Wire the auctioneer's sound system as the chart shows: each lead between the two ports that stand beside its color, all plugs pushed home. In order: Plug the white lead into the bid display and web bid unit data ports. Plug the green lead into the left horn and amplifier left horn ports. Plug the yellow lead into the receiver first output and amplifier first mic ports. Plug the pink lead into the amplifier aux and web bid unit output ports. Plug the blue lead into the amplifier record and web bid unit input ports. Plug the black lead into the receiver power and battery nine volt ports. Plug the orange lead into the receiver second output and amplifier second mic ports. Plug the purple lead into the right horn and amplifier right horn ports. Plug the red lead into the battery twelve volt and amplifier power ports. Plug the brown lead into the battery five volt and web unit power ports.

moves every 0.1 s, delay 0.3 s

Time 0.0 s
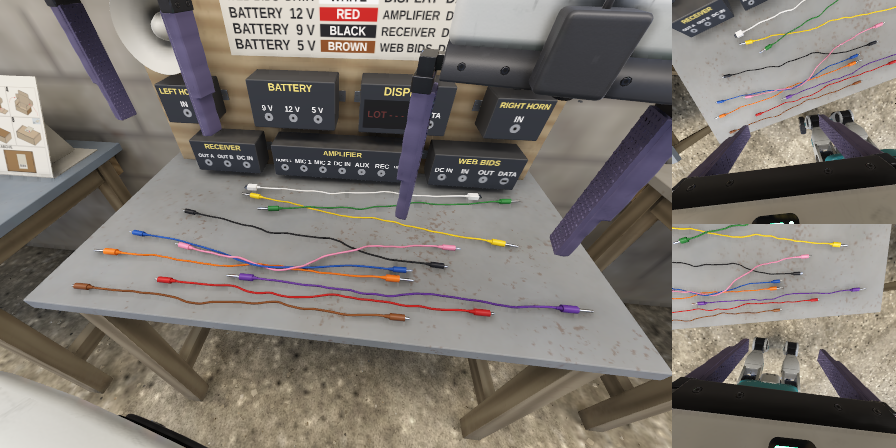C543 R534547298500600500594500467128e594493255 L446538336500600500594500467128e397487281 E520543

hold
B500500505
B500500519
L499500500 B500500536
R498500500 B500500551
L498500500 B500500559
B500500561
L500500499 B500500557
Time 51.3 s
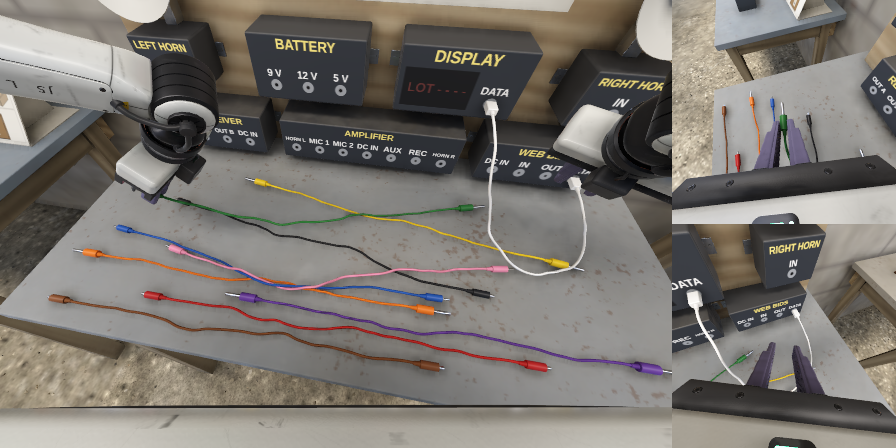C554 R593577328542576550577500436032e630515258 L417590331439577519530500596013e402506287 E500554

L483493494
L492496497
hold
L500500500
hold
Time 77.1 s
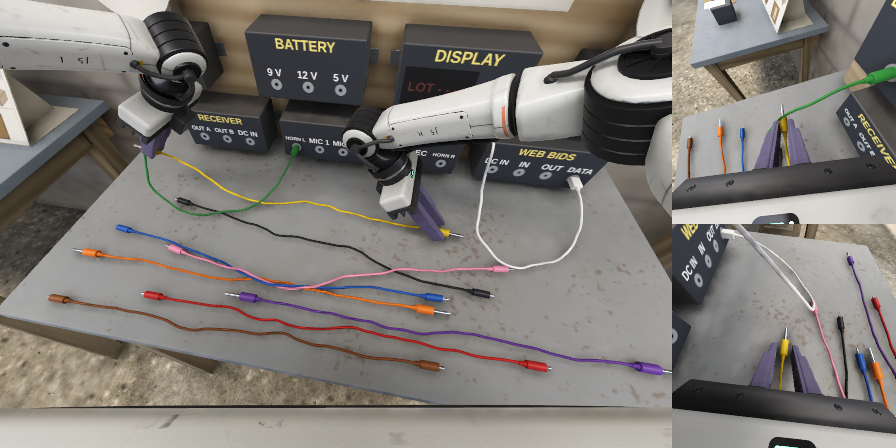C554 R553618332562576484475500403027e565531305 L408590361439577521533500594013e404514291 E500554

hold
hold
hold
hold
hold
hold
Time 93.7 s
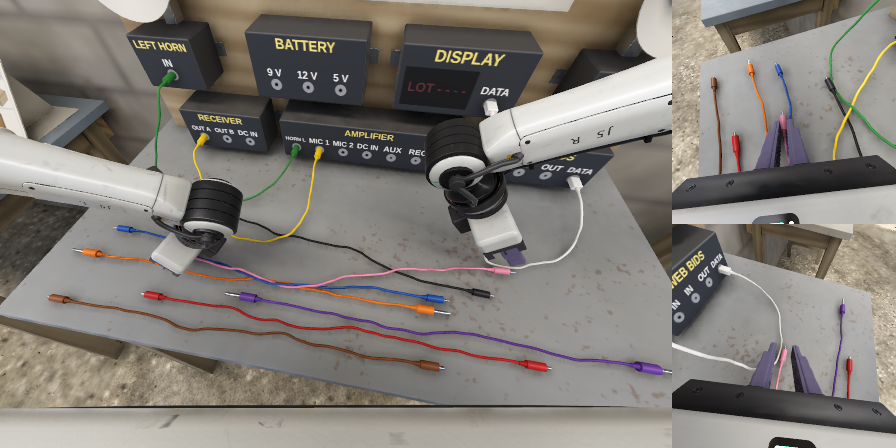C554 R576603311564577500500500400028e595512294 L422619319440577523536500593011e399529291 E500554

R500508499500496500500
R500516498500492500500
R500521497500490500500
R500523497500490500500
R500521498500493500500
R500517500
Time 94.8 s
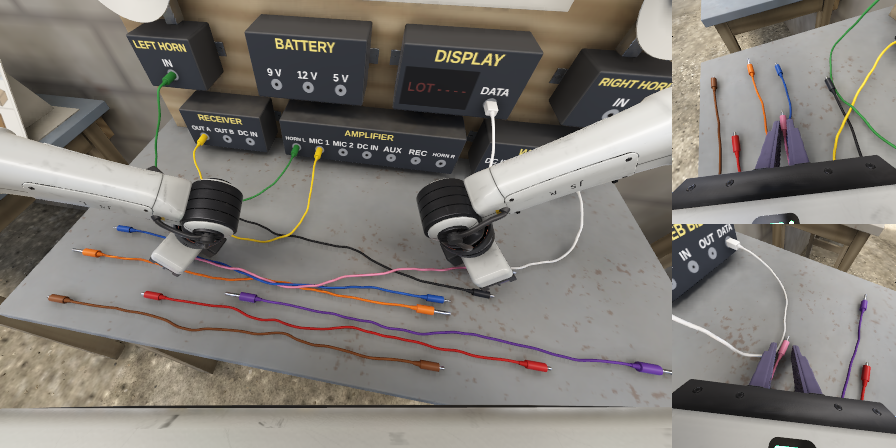C554 R576617310564576511516500401028e593519297 L422619319440577523536500593011e399529291 E500554

R500502500499500500473
hold
hold
R500502500500500501500
hold
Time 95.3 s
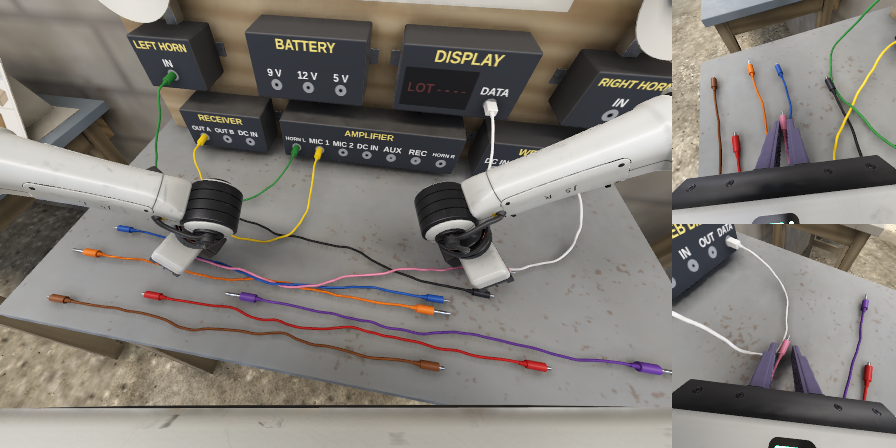C554 R576618310564576511516500401027e593521297 L422619320440577523536500593011e399529291 E500554

hold
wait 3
R501502498499500500517
hold
hold
hold
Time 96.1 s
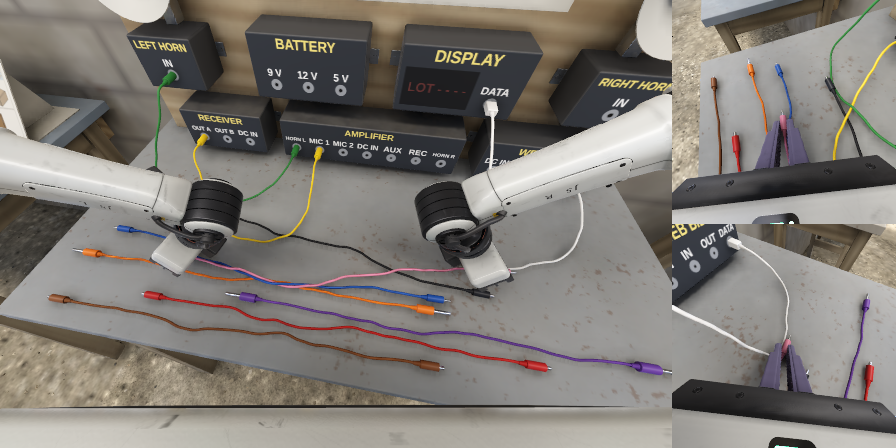C554 R576618310564576512517501401010e593521297 L422619319440577523536500593011e399529291 E500554

hold
hold
hold
R500497500
R500492500
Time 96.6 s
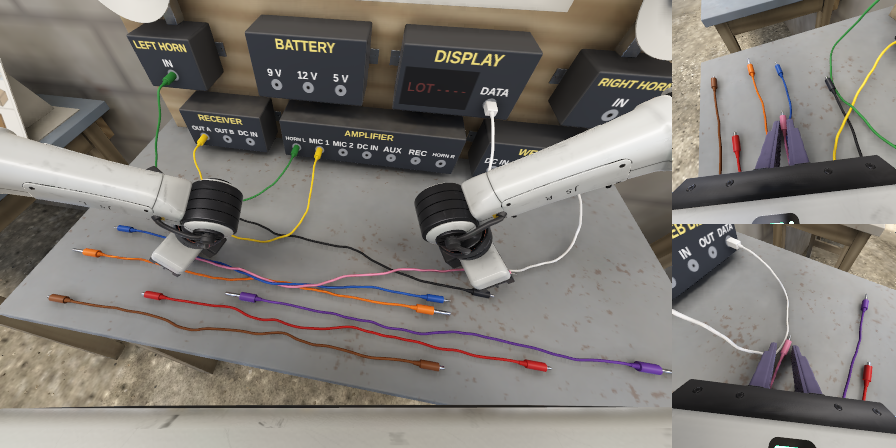C554 R576618310564576511517500401027e593521297 L422619320440577523536500593011e399529291 E500554

R501484500500502500500
R501477500500504500500
R500477501500507500500
R500480501499511500500
R501485500500514500500
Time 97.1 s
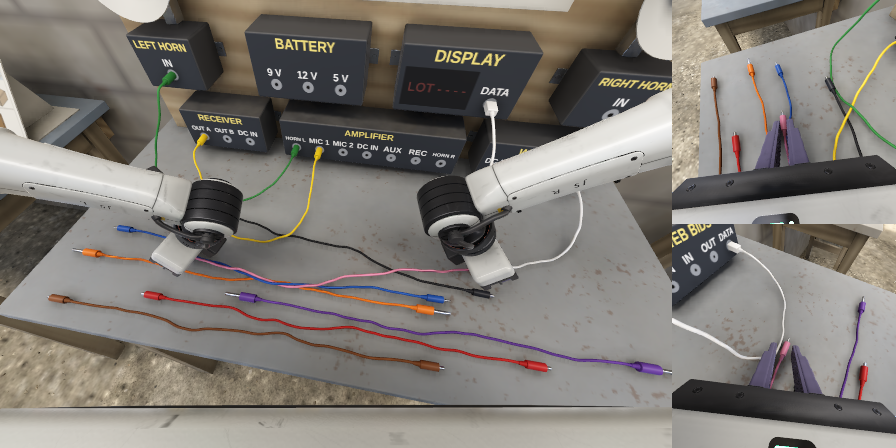C554 R576614310564576510516500401027e594519296 L422619319440577523536500593011e399529291 E500554

R502489500500514500500
R501493501500510500500
R500496501500506500500
hold
R500500500500501500500
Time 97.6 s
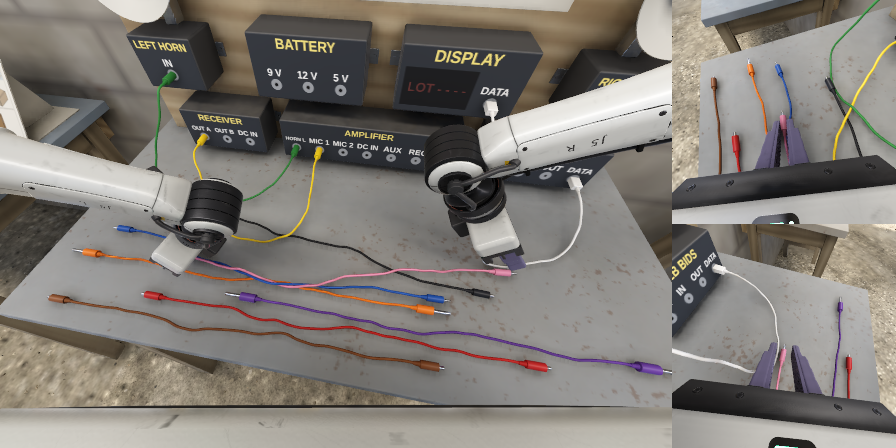C554 R577604310564577497495500400027e596514294 L422619319440577523536500593011e399529291 E500554

hold
hold
hold
R500507499500500500494
R501516498
R501521497500499500500
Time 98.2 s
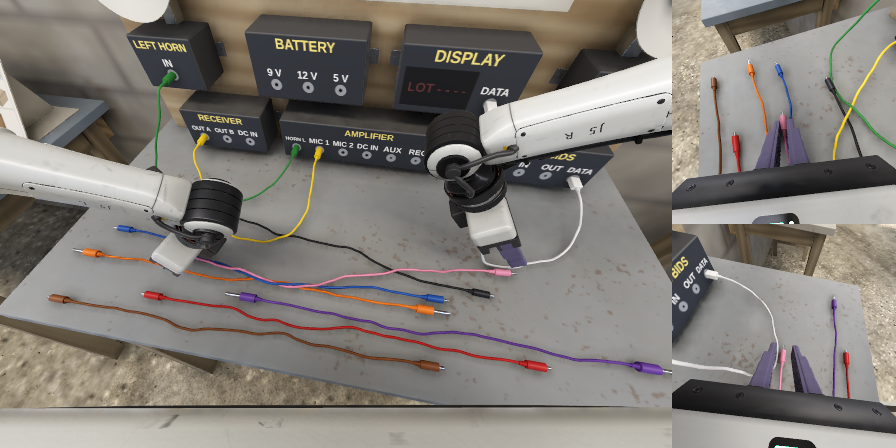C554 R577603310564577493489500401027e596514294 L422619319440577523536500593011e399529291 E500554

R500523497
R500521498
R500517500
R500513500
R500510500
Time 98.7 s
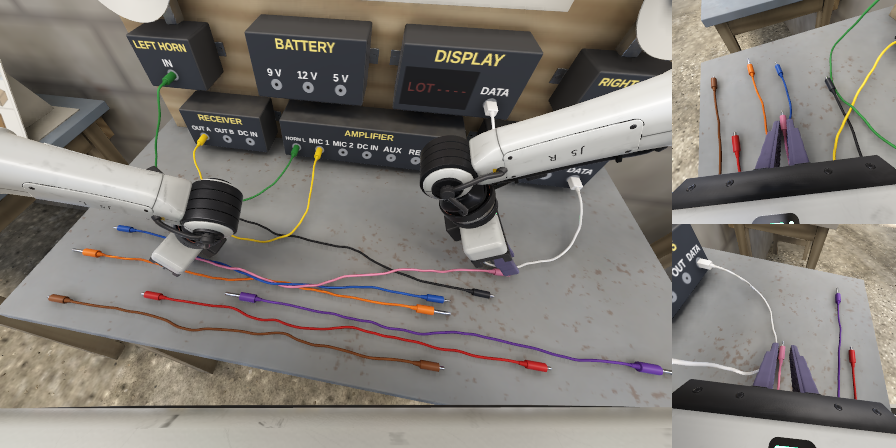C554 R577612309564577493490500401021e595519296 L422619319440577523536500593011e399529291 E500554

R500506500
hold
R500502500500500500500
R500501500500500500479
hold
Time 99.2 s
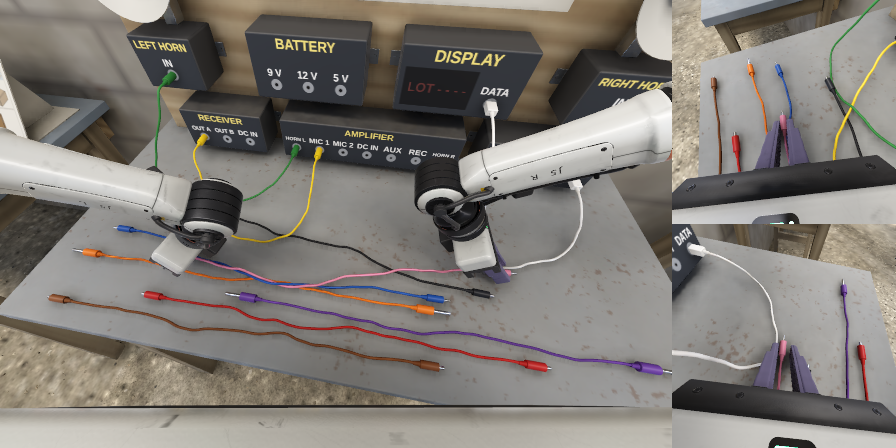C554 R577618309564576493490500401021e593523297 L422619319440577523536500593011e399529291 E500554

hold
hold
hold
hold
hold
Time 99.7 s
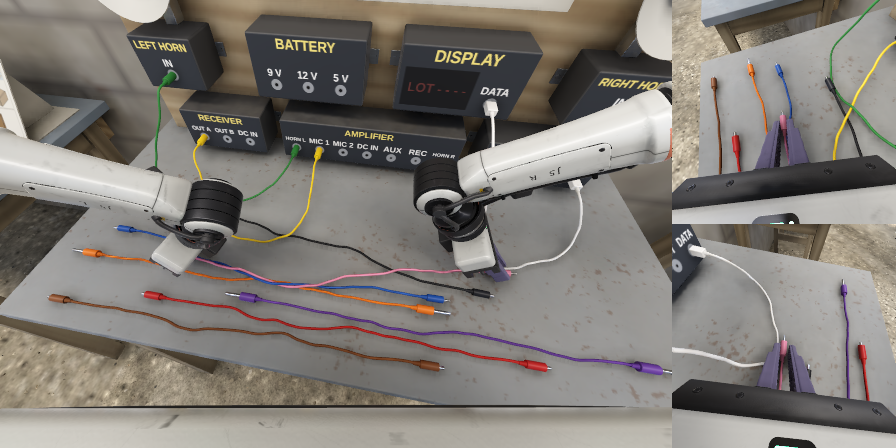C554 R577618309565576494490501401012e593523297 L422619319440577523536500593011e399529291 E500554

hold
R499497499 L502495500
R497490499 L503489500
R496480501500499500500e501485497 L506480499500501500500
R496473503500497500500e500481496 L510473500500502499500
R501471506500494500500 L519472503500505498500
R506473508500491499500 L526474508501508498500
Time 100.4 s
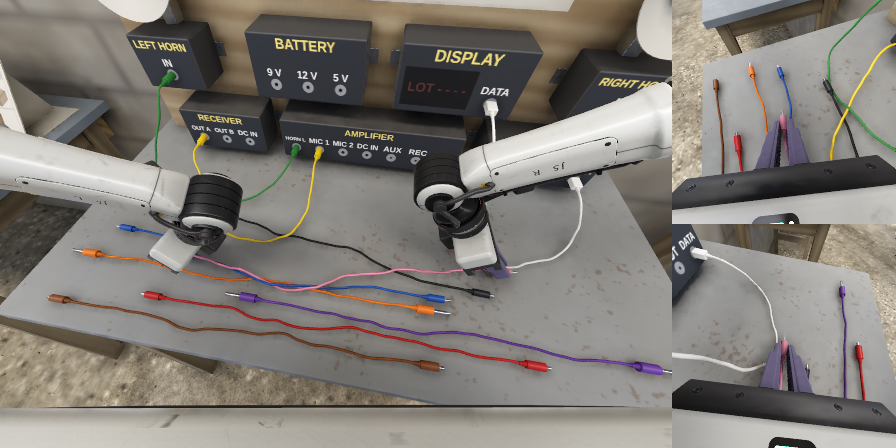C554 R576615309564576494490500401011e593522297 L423615319440577523536500593011e399528291 E500554

R511478511500487499500 L534478512502512497500
R515481514500484499500 L539482515503514496500
R517483515500483499500 L541484516503515495500e515487505
R517484515500483500500 L541484516502516495500
R517483514500483500500 L541483516502516495500
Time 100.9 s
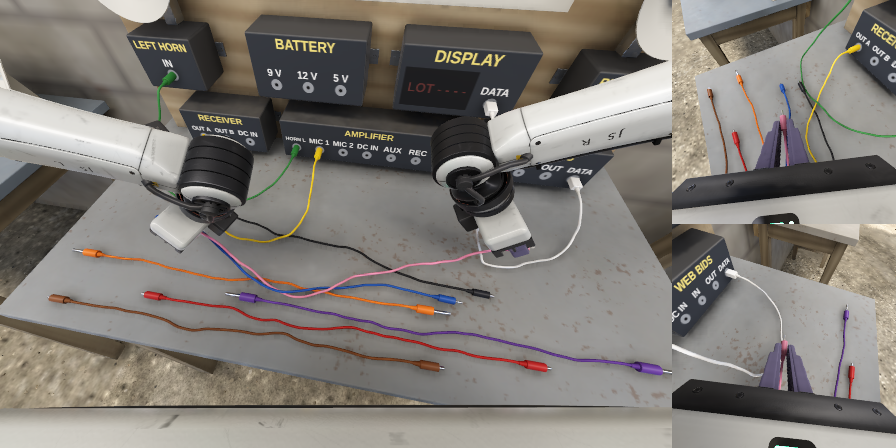C554 R580600314564576508511501401011e599511291 L439600324450579535552495585011e404519292 E500554

R517483514500483499500 L541483516503516495500
R516483514500483499500 L541483516503516495500
R515484514500483499500 L541484516503516495500
R516487514501483499500e530510471 L542487515503515495500
R516492514501483499500e532521470 L542492515503515495500
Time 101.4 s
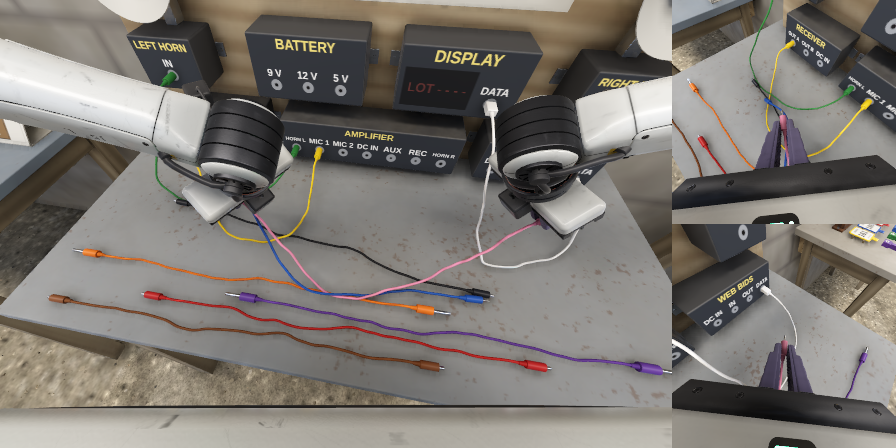C554 R588591322560576526540500408011e609507281 L459592333468580550573487568011e409514294 E500554

R516500514500483500500e529525470 L542499515503516495500
R515506514500483499500e527526470 L542506514503516495500
R515511514500483499500e523527470 L542511514502516495500
R515514514501483500500e520529468 L542514514502516495500
R514514514501482500500e518527465 L542515514503516495500
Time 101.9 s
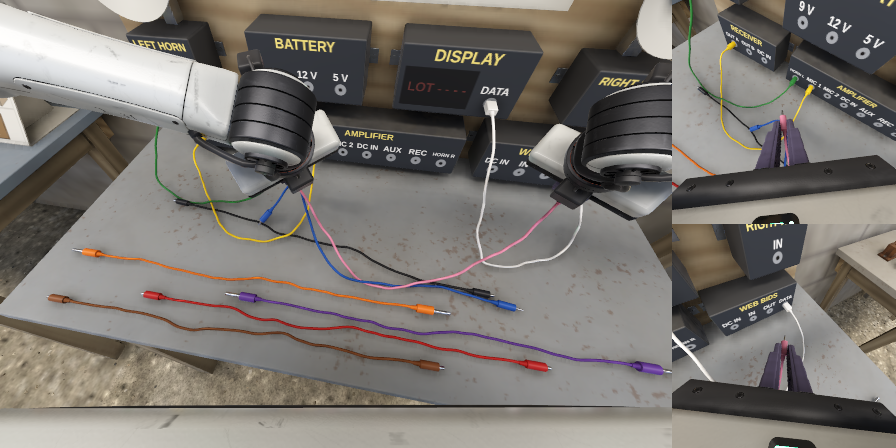C554 R597587330548575545568500426011e625513265 L483588341492579561587477543011e415513296 E500554

R515514513500482499500e514526467 L541515513503516495500
R515515512500483499500e510524470 L541515512503516495500
R514515512500483500500 L542515512503516495500
R514513513501483500500 L541515512502515495500
R514514513501484500500 L538513514502514495500
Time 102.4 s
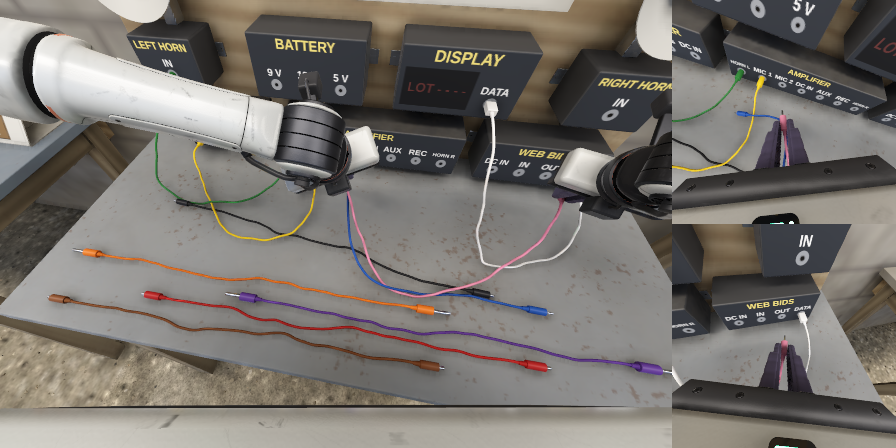C554 R605595337532575558588500453011e636528248 L506595349517576563594468514011e422521300 E500554

R512514515501487499500 L532514516502512496500
R509513517500490499500 L525514517502509497500
R506513518500494500500 L515513519501505498500
R505511518 L507512518500502499500
R503508513 L503508513
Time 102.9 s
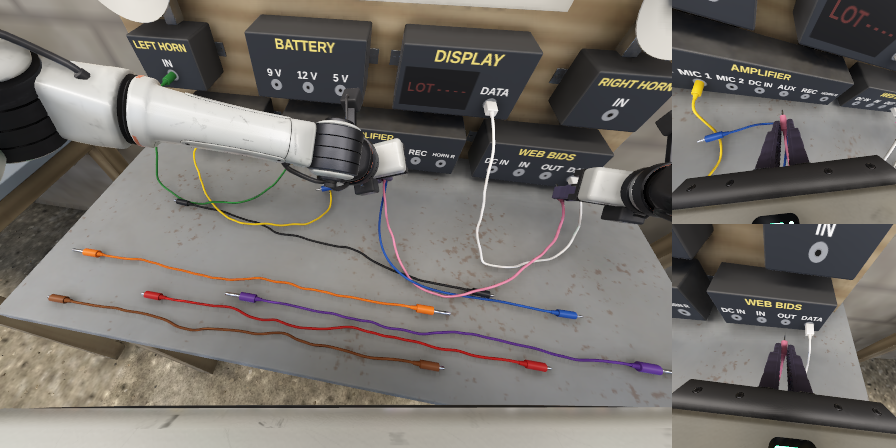C554 R612603345514574566598499479011e638534237 L526603357539571559591461488011e430530303 E500554

R501504507500500500500 L501505507
R500501503 L500502503
R500501502 L500501501
hold
L500500501
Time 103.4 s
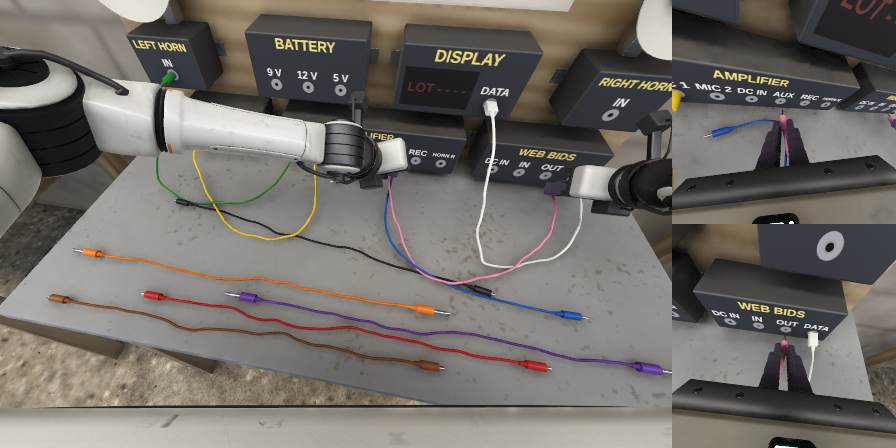C554 R614607352512574566599500483011e637533243 L530608364541570558590459485011e435534303 E500554

hold
hold
hold
hold
hold
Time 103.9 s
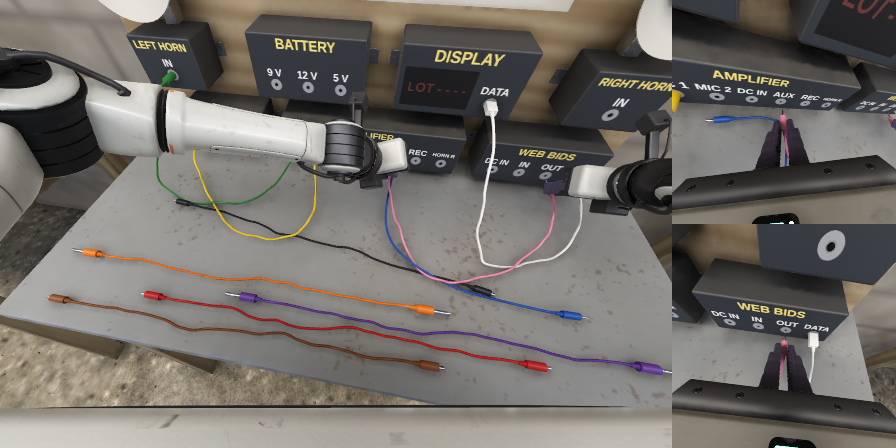C554 R614608353512574566599500483011e637533244 L530608365541570558590459485011e435535303 E500554

hold
R501500503 L500499504e502497500
R501500506 L500499507e503497500
R501500508 L501499509e503499500
R502499509 L501500509e504500500
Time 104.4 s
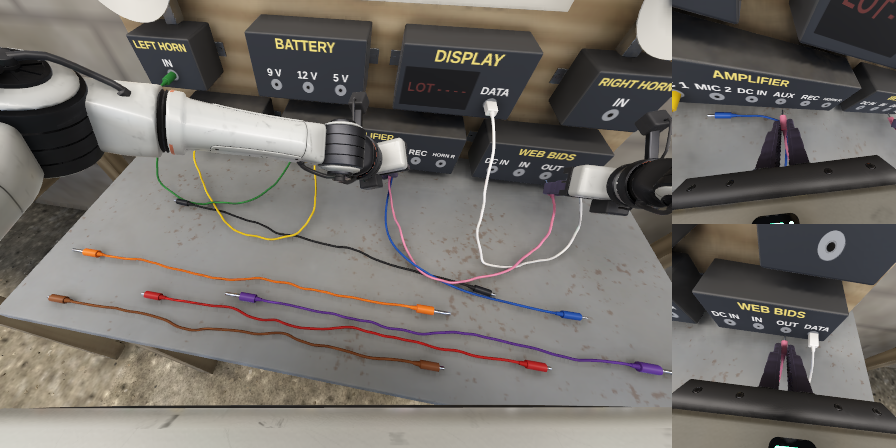C554 R614608353512574566599500483011e637533244 L530608365541570558590459485011e435535303 E500554

R501499508 L501500508e503500500
R501500508 L502500508e505500500
R501500508 L502500507
R502499509 L501500507
L501500505501500499500
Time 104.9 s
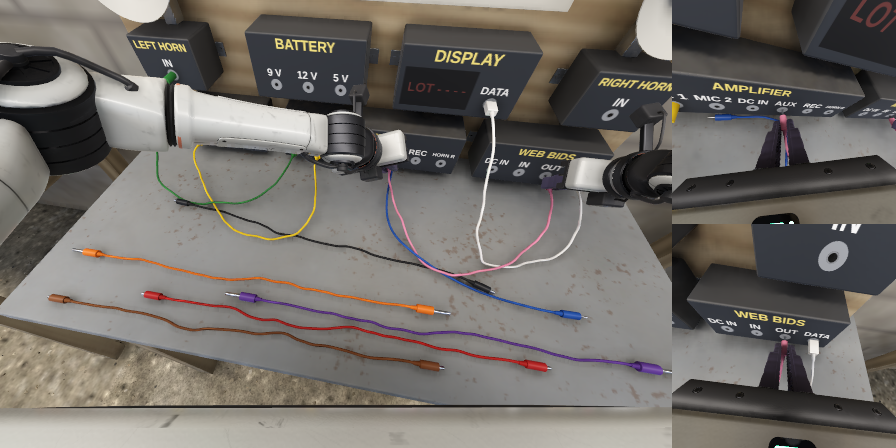C554 R615608357512575566599500483011e636532248 L530608370541570558590459485011e437534304 E500554

hold
R502500507
hold
hold
hold
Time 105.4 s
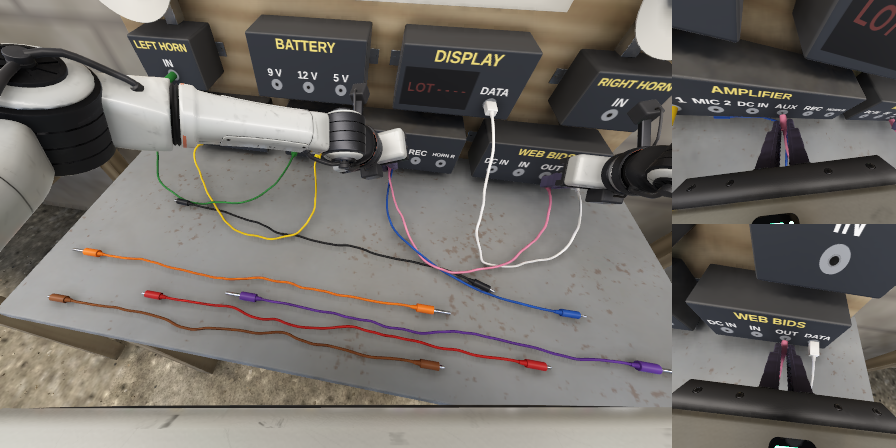C553 R615607358511575565599500483011e636532250 L531608371542570558590459485012e438534304 E500554

R502500507502499500500
hold
R502500510 L502500507
R503499513 L503500512501500500500
R503499516503500499500 L503499517502500500500
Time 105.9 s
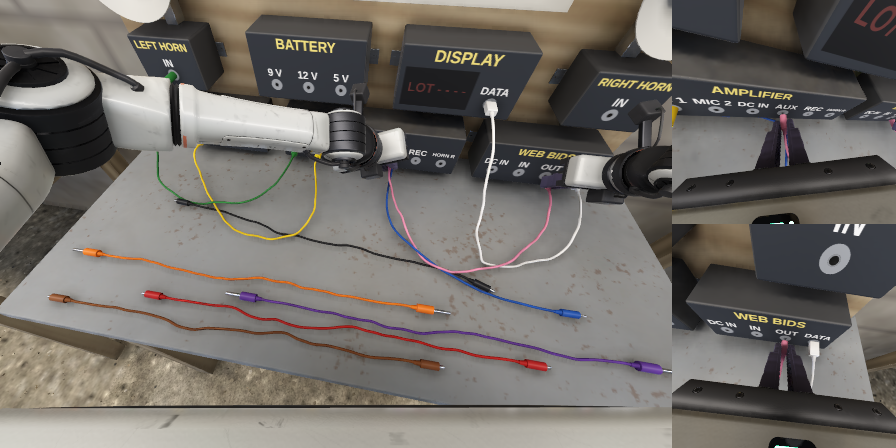C553 R615607358511575565599500484011e636532250 L531608371541570558590459485012e438534304 E500554

R504499519504500499500 L503499521503499499500
R504499520 L502499519
L502499518504499499500
hold
R504499520506500499500
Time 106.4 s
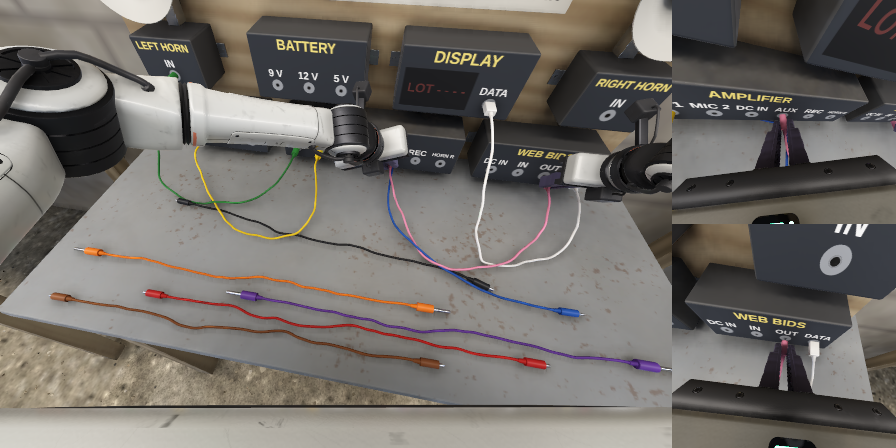C553 R615608359511577563599500483011e636531252 L532608374541571557590460485012e441535305 E500554

hold
hold
hold
hold
hold
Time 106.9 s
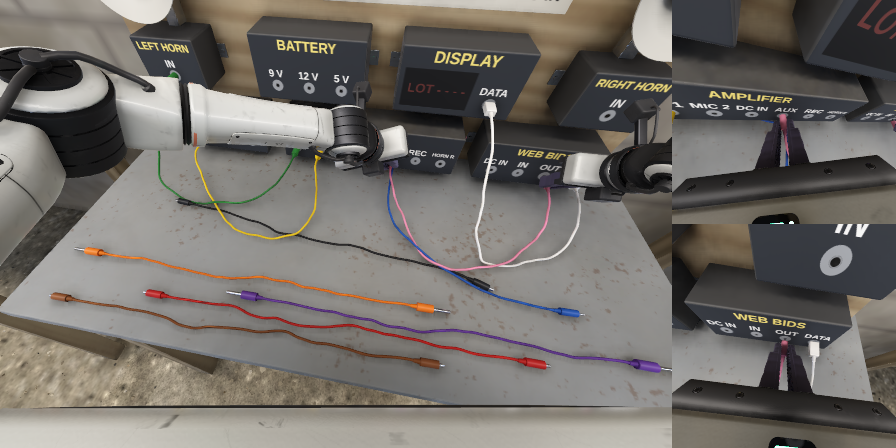C553 R615608359511576564599499483011e636531253 L532608374541571557590460485012e441535305 E500554

hold
hold
R504499521
R504499522
R504499522
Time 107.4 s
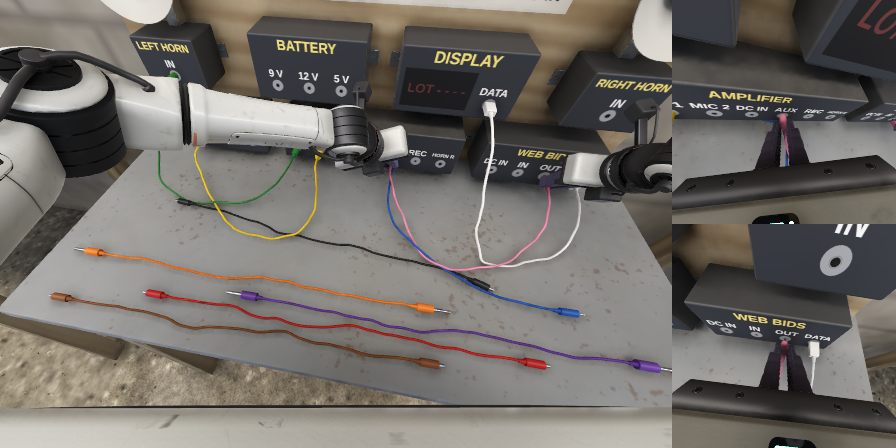C553 R615608359511576564599500483011e636531253 L532608374541571557590460485012e441535305 E500554

R504499522
hold
hold
hold
hold
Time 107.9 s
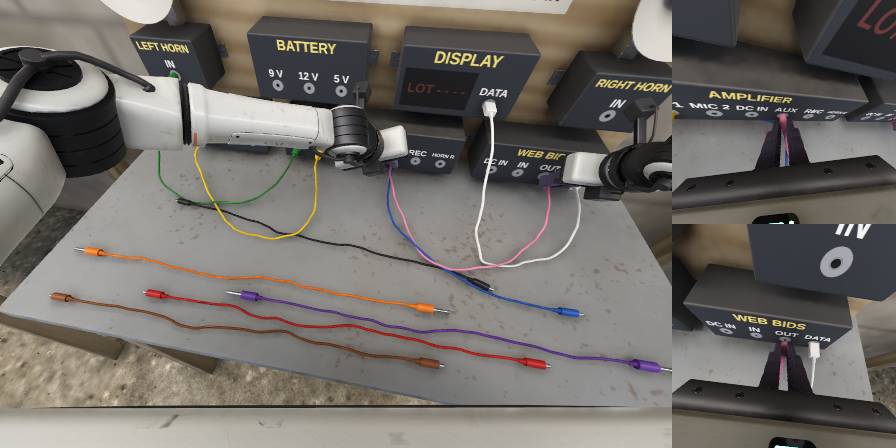C553 R615608360511577563599500483011e636531253 L532608374541571557590460485012e441535305 E500554

hold
R504499522
hold
R504499522
hold
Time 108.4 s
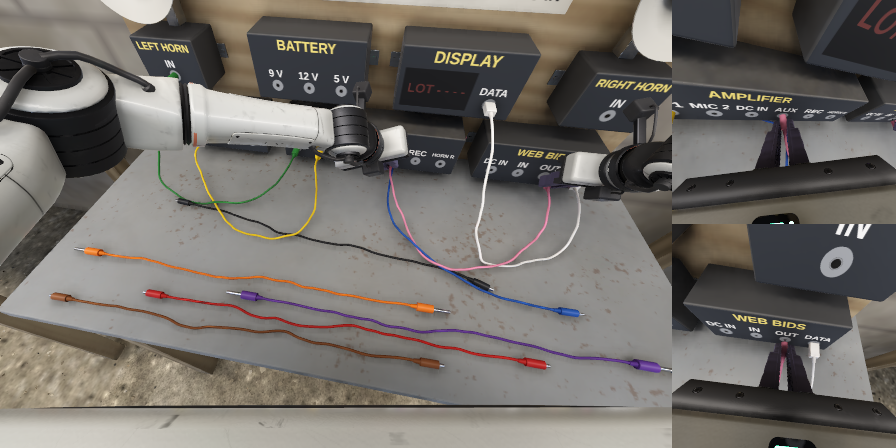C553 R615608360511577563599499483011e636531253 L532608374541571557590460485012e441535305 E500554

hold
hold
hold
hold
hold
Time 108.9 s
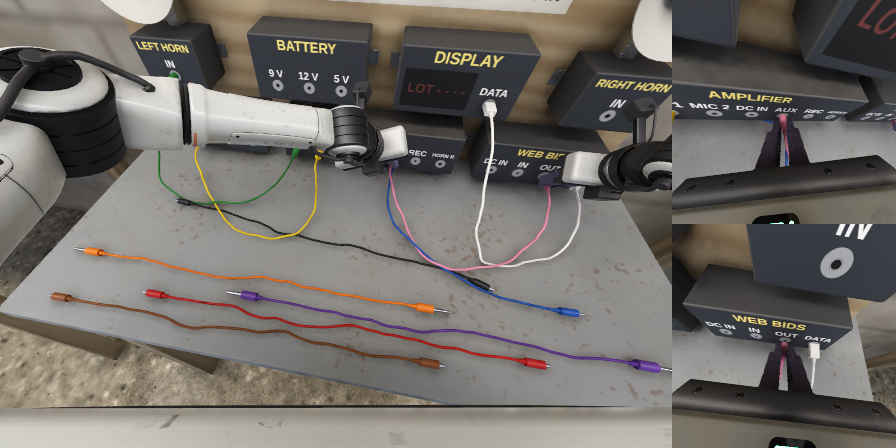C553 R615608360511577563599500483011e635531253 L532608374541571557590460485012e441535305 E500554

R503499519 L502499517
R503499515 L502499516
R502499509 L501499514503499499500
R501499503 L501499512
R499499497 L500499510502499499500
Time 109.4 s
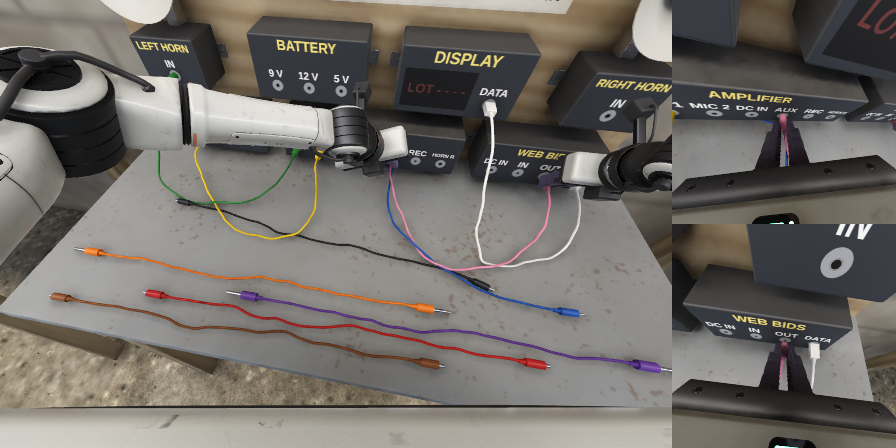C553 R615608360511576564599499483011e635531253 L531608374541571558590460485012e441535305 E500554

R499500490501500500500 L501499507
R498501484 L500499505
R498500484499500501500 L500498503501500499500
R498501489 L500499502
R498501494499500500500 L500499501501500500500
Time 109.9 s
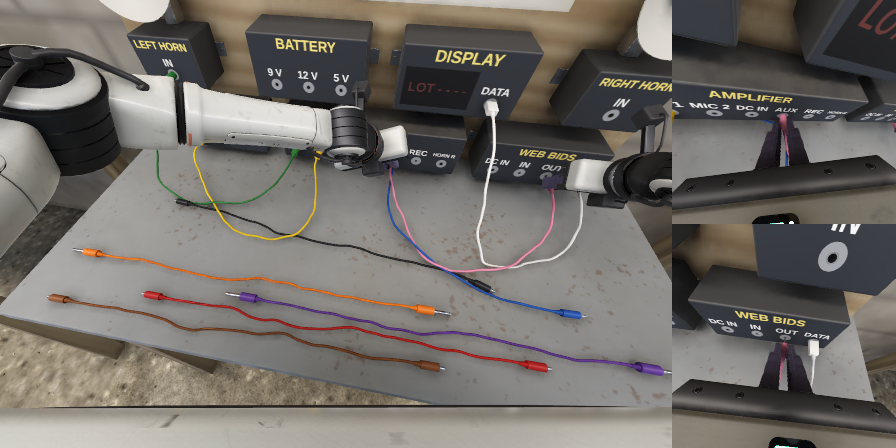C554 R615607355512574567599500483011e637533247 L531608372541571558590459485012e440534304 E500554

R499501497
hold
R499500499
hold
hold
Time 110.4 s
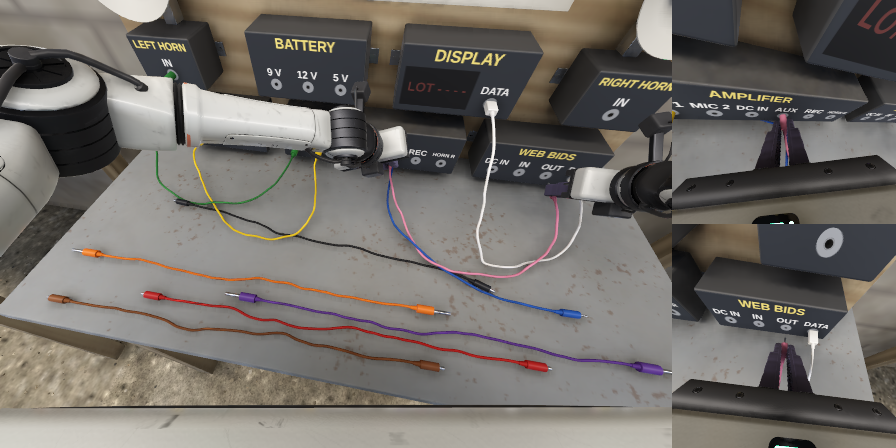C554 R614607351511574566599500483011e638534242 L531608372541570558590459485012e439534304 E500554

hold
hold
hold
R501500499
hold
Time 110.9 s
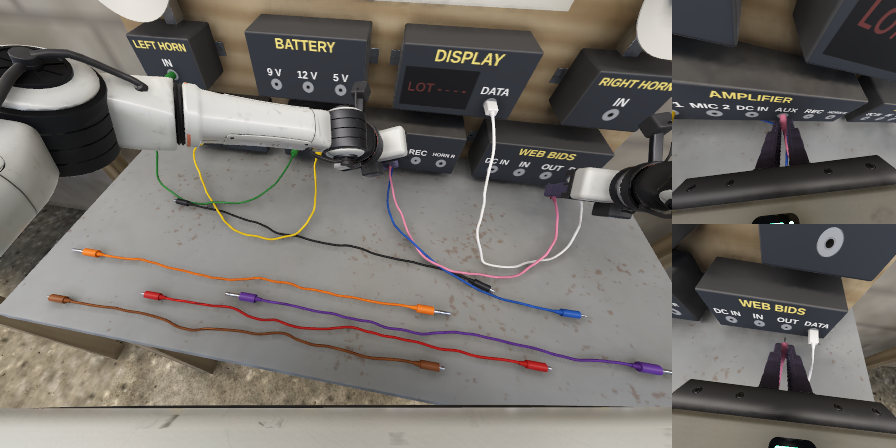C554 R614607351511574566599500483011e638534242 L531608372541570558590459485012e439534304 E500554

hold
hold
R500500504
R501500509501499500500
R502500512 L500499500
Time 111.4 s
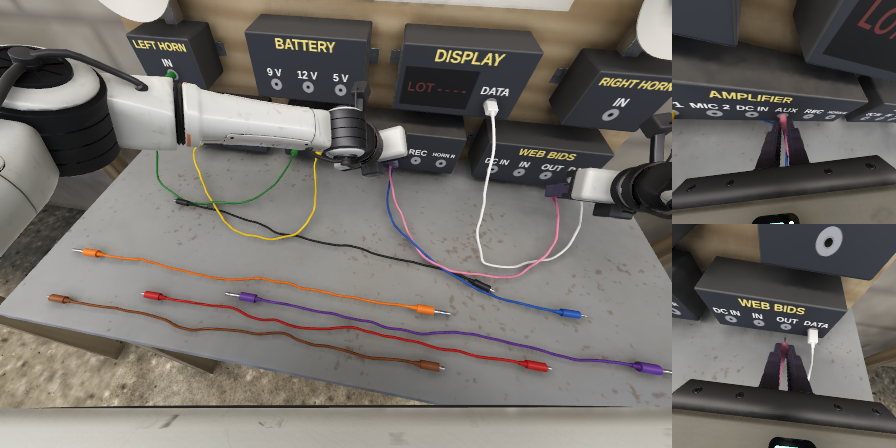C554 R614607351511574566599500483011e638534242 L531608372541570558590459485012e439534304 E500554

R503500512501500500500
R502499511
R501499509
R502500508
R502500507
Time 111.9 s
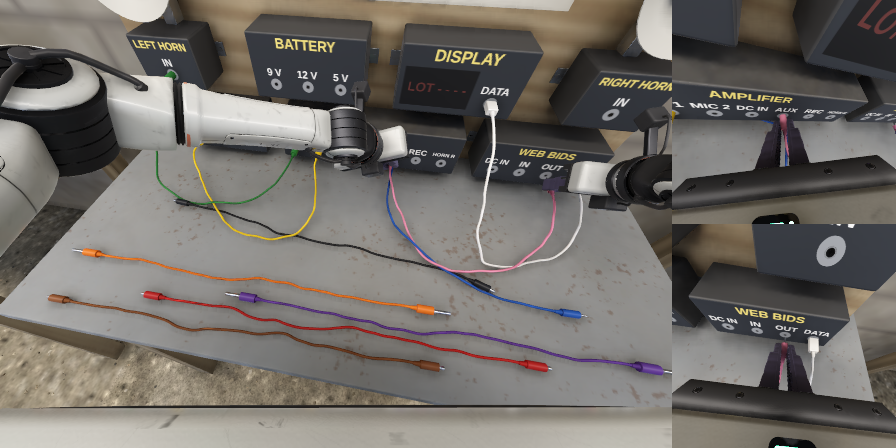C554 R615607356511574567599500484011e637533245 L531608372541570558590459485012e439534303 E500554

R502500506 L500499500
hold
hold
hold
hold
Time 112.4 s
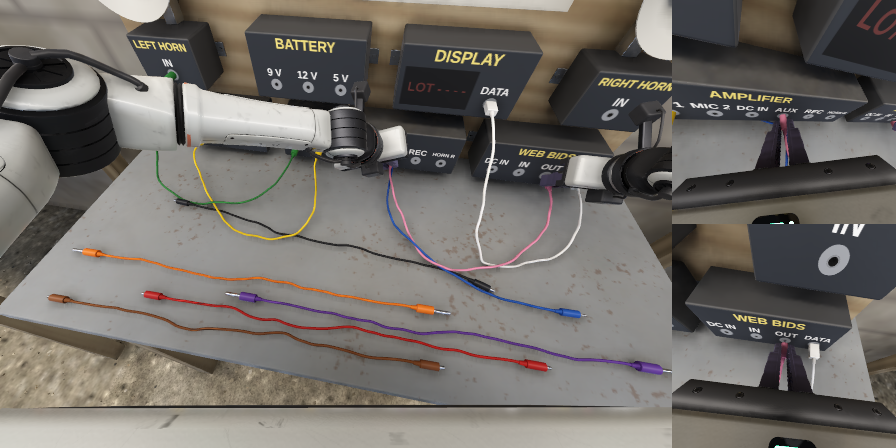C554 R615608359510574566599500484011e636532249 L531608373541570558590459485012e439535304 E500554

R502499509502500499500
R503499515503500499500
R504499520
R505499523504500499500
R505499523
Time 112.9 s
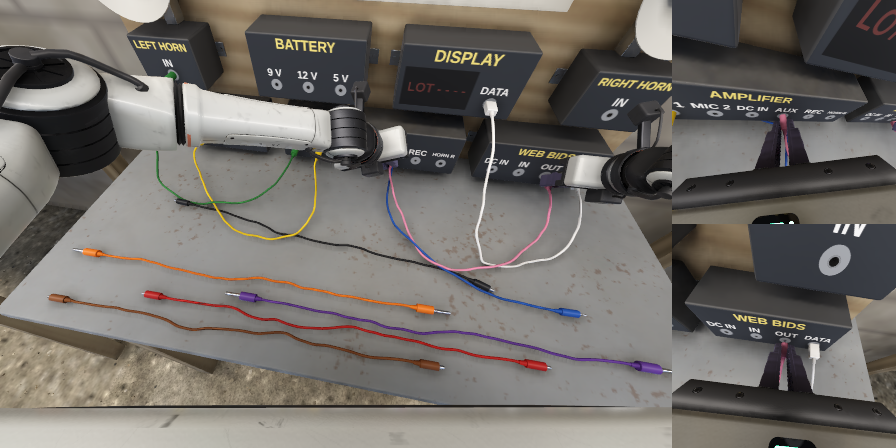C553 R615608359511574566599500484011e636532250 L531608373541570558590459485012e439535304 E500554

R504498520506500499500
R500501501500500500500 L500501501500500500500
hold
hold
hold
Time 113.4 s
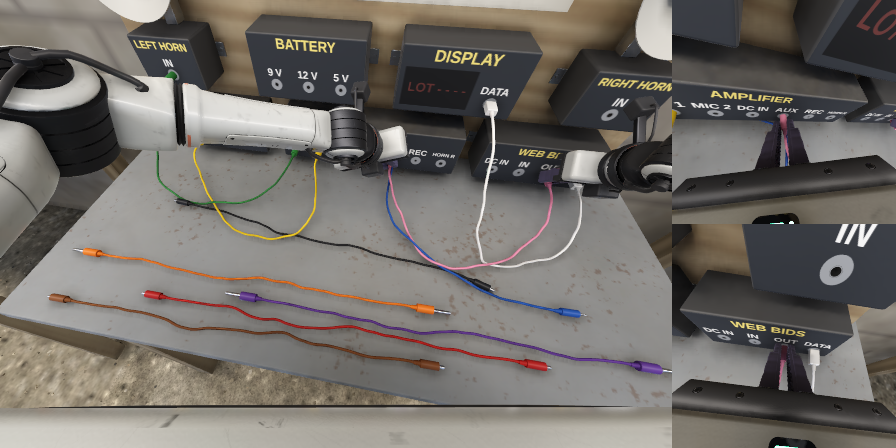C553 R615608362511574566599500484011e635532252 L531608373541570558590459485012e439535304 E500554

R500501502 L500501502
hold
R500501502501500500500
R500500501502500500510 L500500502500500500516
R501500501502500500508
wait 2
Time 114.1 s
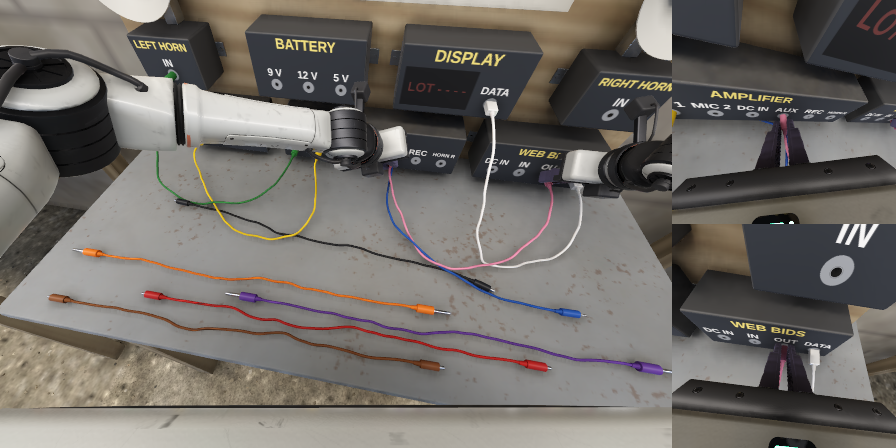C553 R615608362511574566599500484011e635532252 L531608373541570558590459485012e439535304 E500554

hold
hold
hold
R499501500499500500500
R499502497498500501500
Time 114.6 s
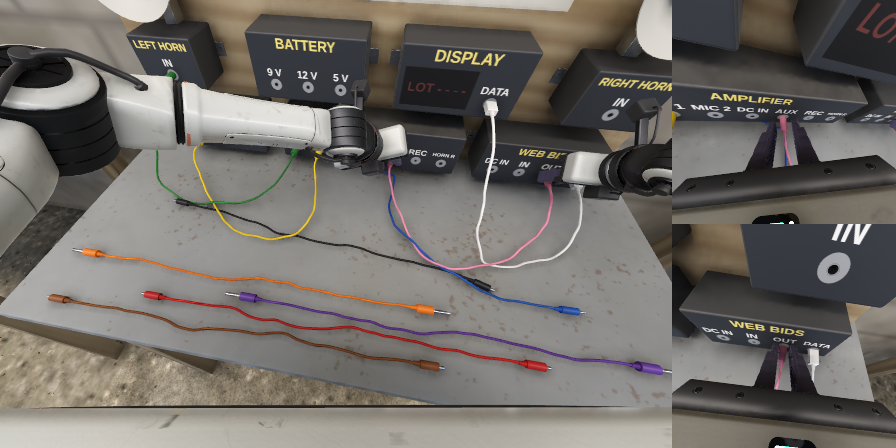C554 R616607361511573567599500483019e635532251 L531607373541570558590459485028e439534304 E500554

R499503495497500501500
R500503495497500501500
R500502497498500500500
hold
hold
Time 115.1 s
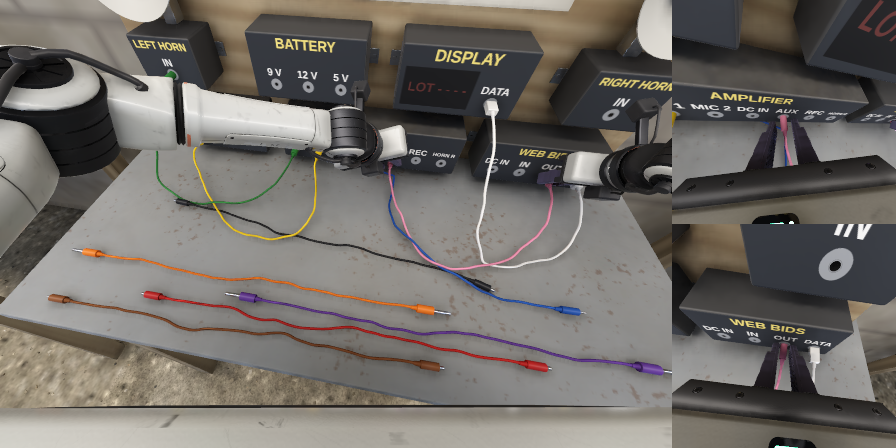C554 R615608360511575565599500483019e635532251 L531608373541570558590459485028e439534304 E500554

R499500499500500500481
hold
R500500500
hold
hold
